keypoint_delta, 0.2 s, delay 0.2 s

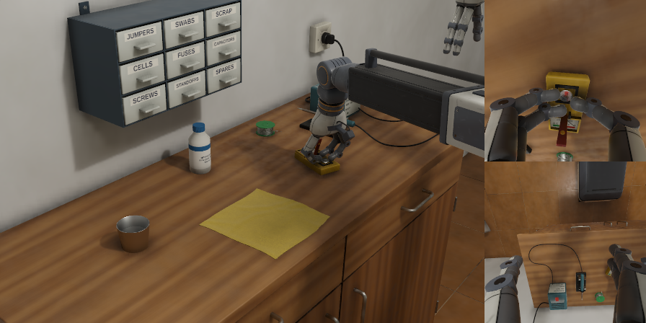R 528 388 1416, 0 100 0, -65 0 -76, 126, tips 0 -75 146, 12 74 147, -12 74 147. L 198 663 1340, -3 98 20, -86 7 -50, 8, tips 0 15 130, 12 -15 131, -12 -5 129. Camera 685, 0 45 90, 100 0 0

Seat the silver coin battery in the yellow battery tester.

R500500500 L500500500503500503495501499t500499500i500502499m500499500
